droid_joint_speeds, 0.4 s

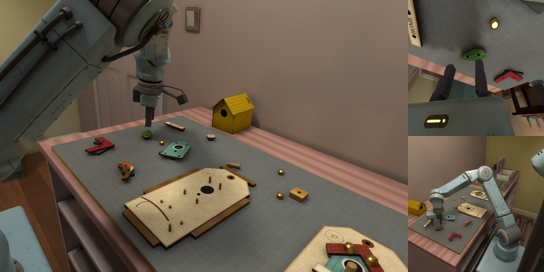R joints 34 42 74 106 -62 76 -105, 505 130 65, -2 8 -100, -68 -74 -5, 40. Torso joints 350. Base. Camera 132 -457 332, 65 64 -40, 72 -69 7

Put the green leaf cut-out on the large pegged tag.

[0.02, -0.06, -0.05, 0.04, 0.21, -0.17, 0.67, 0.44, 0.000, 0.000, 0.000, 0.000]
